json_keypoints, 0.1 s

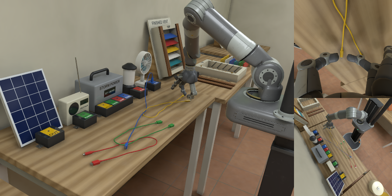R 500 -259 36, 1 -10 -100, 84 -55 6, 21, tips 0 -24 157, 30 121 160, 0 21 159, -30 123 158. Base. Camera -93 1257 646, 46 -81 -37, -85 -52 9
{"arm": {"points": [498.7, -248.0, 155.8, 482.8, -248.2, 35.1, 517.2, -270.7, 37.6], "thumb": [0.0, -23.5, 157.2], "index": [30.3, 120.5, 160.4], "middle": [0.0, 21.0, 158.9], "ring": [-30.3, 123.3, 158.3]}, "base": [0.0, 0.0, 0.000]}

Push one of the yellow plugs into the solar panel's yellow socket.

{"arm": {"points": [485.6, -265.7, 169.7, 466.8, -261.4, 48.8, 505.1, -291.0, 51.6], "thumb": [0.0, -27.1, 157.7], "index": [30.3, 124.5, 156.9], "middle": [0.0, 24.8, 159.9], "ring": [-30.3, 124.3, 157.6]}, "base": [-0.2, 0.0, 0.000]}
